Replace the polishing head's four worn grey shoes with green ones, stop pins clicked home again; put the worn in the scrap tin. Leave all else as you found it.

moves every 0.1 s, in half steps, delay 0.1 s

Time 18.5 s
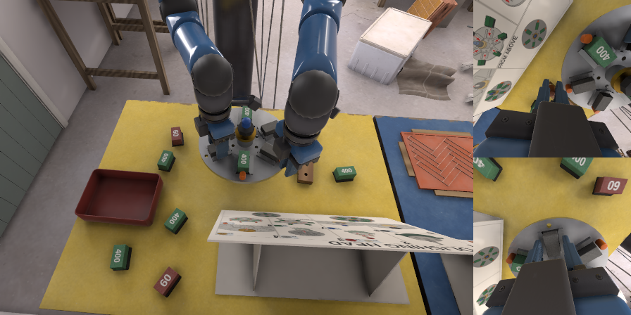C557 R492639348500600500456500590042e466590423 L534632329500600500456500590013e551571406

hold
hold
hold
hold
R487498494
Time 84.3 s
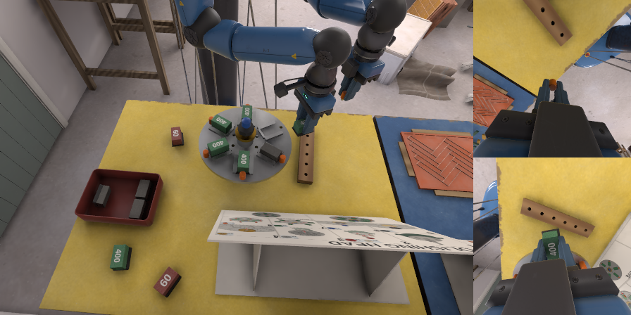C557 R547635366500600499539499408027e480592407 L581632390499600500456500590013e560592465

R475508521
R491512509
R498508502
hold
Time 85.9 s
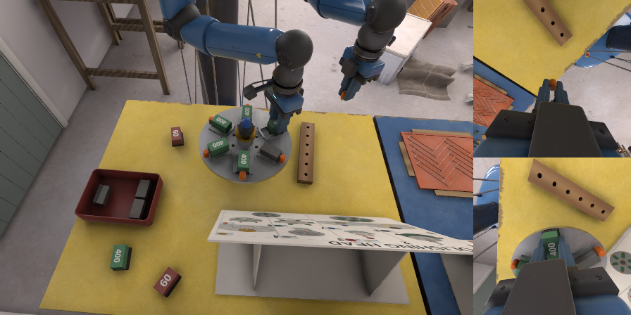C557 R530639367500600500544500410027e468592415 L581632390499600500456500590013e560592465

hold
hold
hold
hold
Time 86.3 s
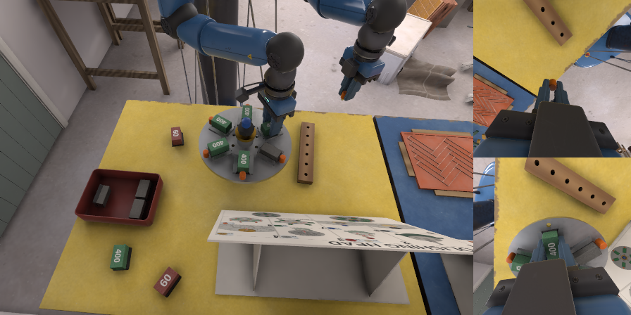C557 R527639365500600499544499410027e467592416 L581632390499600500456500590013e560592465

R500502500500500500515
hold
hold
hold
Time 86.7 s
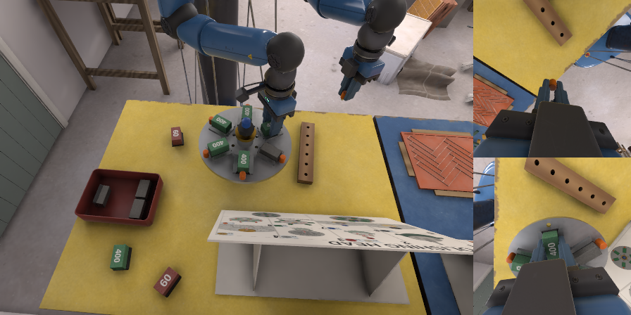C557 R527639365500600499544500410033e467592416 L581632390499600500456500590013e560592465

R500496500
R500482500
R500468498
R499458490500504500500
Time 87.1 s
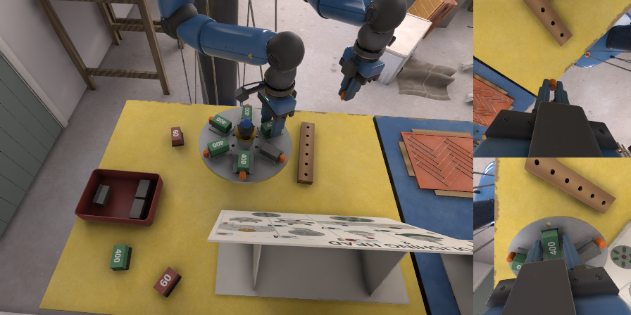C557 R527637365500600499544500410042e467592416 L581632390499600500456500590013e560592465

R499458480500510500500 L498500500
R498474455500520500500 L485498494
R494492432500530500500 L466496485
R485500421500534500500 L440494471
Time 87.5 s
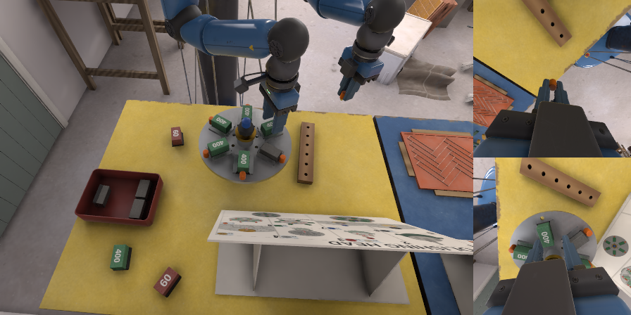C557 R527629360500600499536499407042e471592413 L580631390499600500456500590013e560592465

R478502418500536500500 L417492460
R467502422500536500500 L403490456
R456502429500536500500 L399490455
R446502438498538502500 L399490457
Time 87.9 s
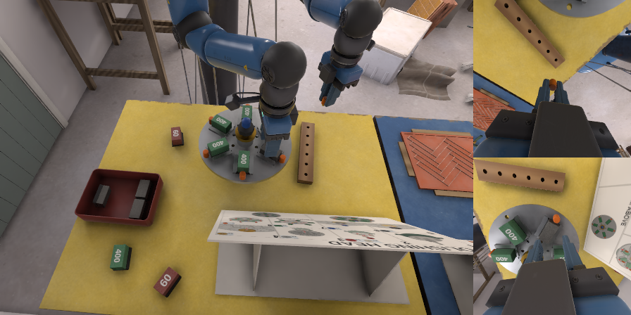C557 R522630342500600500510500400042e477592404 L563630381500600500456500590013e558591459

R437502448498538502500 L405490458
R429502457500536500500 L420496464
R424502467500536500500 L439504473
R427504477498534502500 L464522483
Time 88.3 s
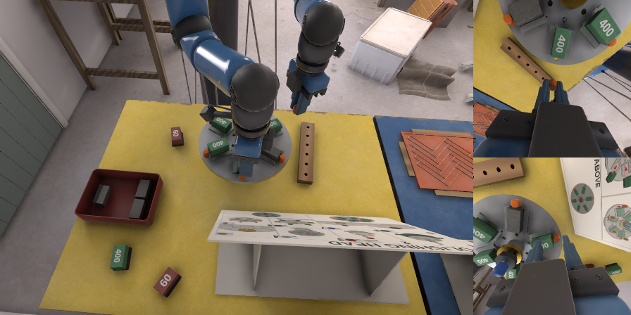C557 R508630329500600500481500402042e476591400 L542628372500600500456500590013e553588449

R433504486498530502500 L483538493
R453502493500520500500 L494536497
R472502498500512500500 L498526500
R486502500500506502500 L500514500
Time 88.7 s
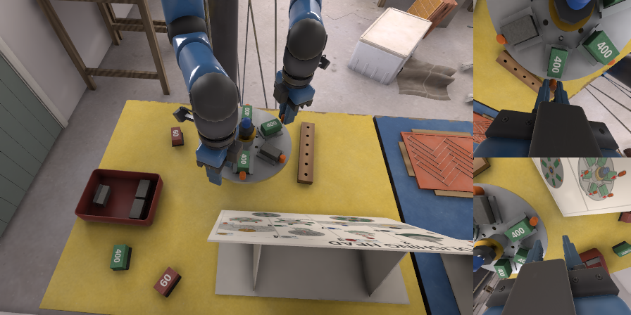C557 R494631325501600500460500409042e473591401 L537635370500600500456500590013e552587448

R496500499
hold
hold
L498504502
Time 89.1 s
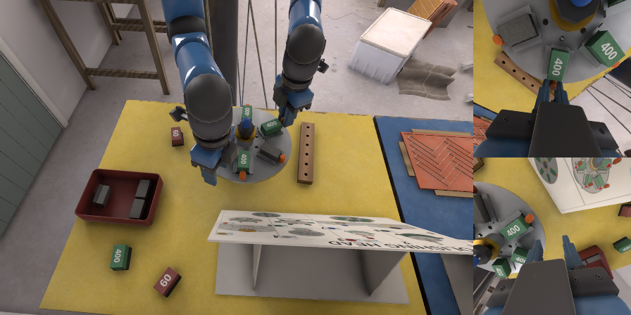C557 R492632325500600500457500410042e473592401 L537637370499600500456500590013e552588448

L496510499
L498514500
L500516500
L500518500
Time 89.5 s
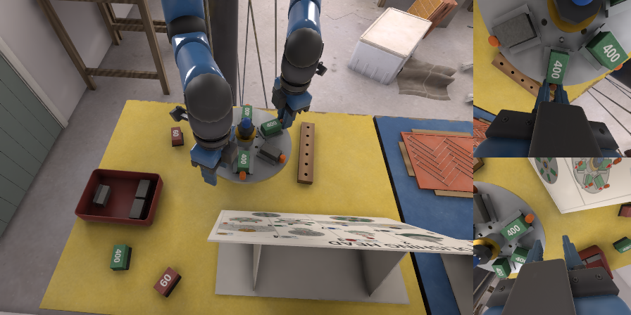C557 R492632325500600500457499410042e473592401 L537639370499600500456500590013e552588448

L500522500
L500520500
L500512500
L500502500
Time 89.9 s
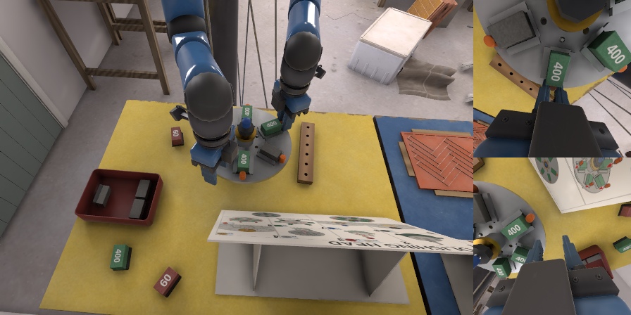C557 R492631326500600499457499410042e473591401 L537641370499600499456500590013e552588448

L500496500
L500494500
hold
hold
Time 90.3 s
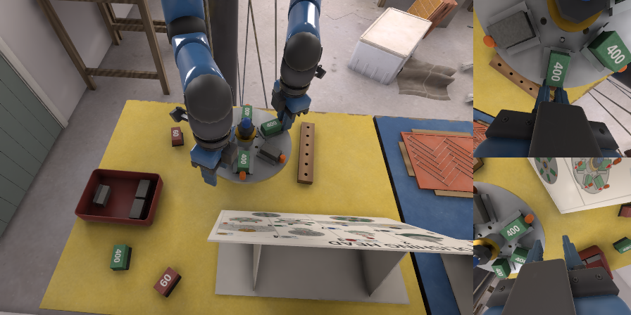C557 R492632325500600500457500410042e473592401 L537641370499600500456500590013e552588448

L500494500500500500514
hold
hold
hold
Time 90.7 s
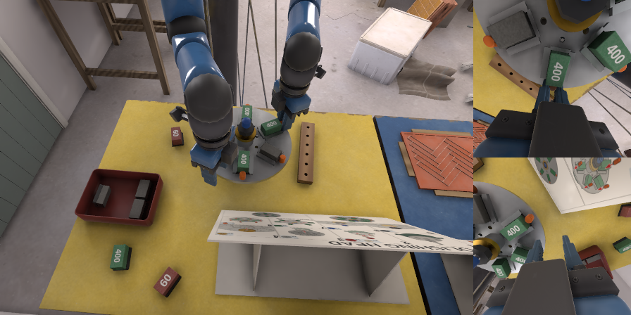C557 R492632325500600500457499410042e473592401 L537641370500600500456499590013e552588448

hold
hold
L500500502
L500486500
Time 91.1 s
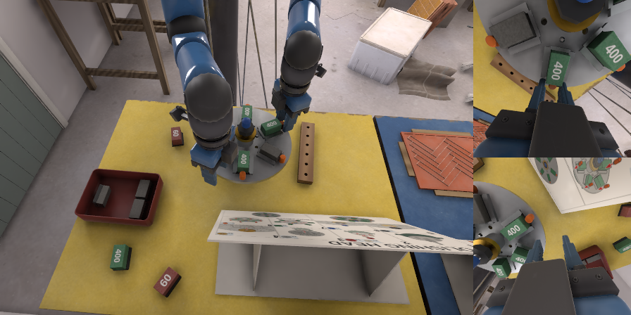C557 R492631325500600499457499410042e473591401 L537640370499600500456500590027e552587448

L500470498
L499460494500508500500
L500458486500516500500
L500472476500524500500
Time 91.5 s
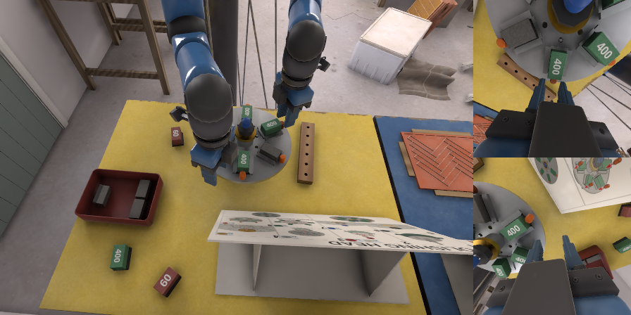C557 R492632325500600500457499410042e473592401 L537635369499600500458500591027e551587447

L499488467500532500500
L497496463500536500500
L497500463500536500500
L499500464498534500500
